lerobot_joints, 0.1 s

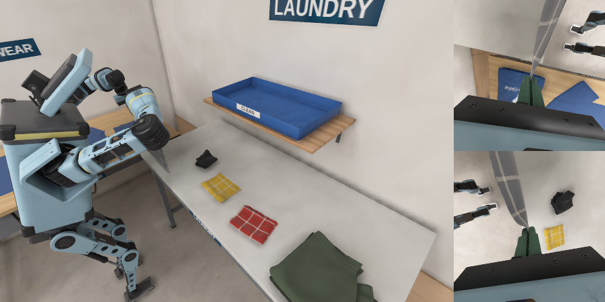R joints 129 33 -90 115 -79 91 -8, 422 -106 308, 17 1 -99, 99 1 17, 2. L joints 120 51 -79 120 98 -100 -21, 422 217 307, 15 0 -99, -99 1 -15, 2. Torso joints 465. Base. Camera 139 -1071 860, 48 65 -59, 78 -62 -6
{"right_j1.pos": 129.1, "right_j2.pos": 32.9, "right_j3.pos": -89.7, "right_j4.pos": 114.8, "right_j5.pos": -79.3, "right_j6.pos": 91.4, "right_j7.pos": -8.2, "right_grip.pos": 2, "left_j1.pos": 120.3, "left_j2.pos": 50.7, "left_j3.pos": -79.3, "left_j4.pos": 119.8, "left_j5.pos": 98.0, "left_j6.pos": -99.9, "left_j7.pos": -20.6, "left_grip.pos": 2, "t1.pos": 465.2, "forward.pos": 0.0, "left.pos": 0.0, "turn_left.pos": 0.0}

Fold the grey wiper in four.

{"right_j1.pos": 127.5, "right_j2.pos": 33.5, "right_j3.pos": -91.0, "right_j4.pos": 118.5, "right_j5.pos": -83.0, "right_j6.pos": 89.5, "right_j7.pos": -5.4, "right_grip.pos": 2, "left_j1.pos": 117.9, "left_j2.pos": 52.7, "left_j3.pos": -80.1, "left_j4.pos": 124.1, "left_j5.pos": 94.3, "left_j6.pos": -97.5, "left_j7.pos": -19.0, "left_grip.pos": 0, "t1.pos": 465.1, "forward.pos": 0.1, "left.pos": 0.0, "turn_left.pos": 0.0}
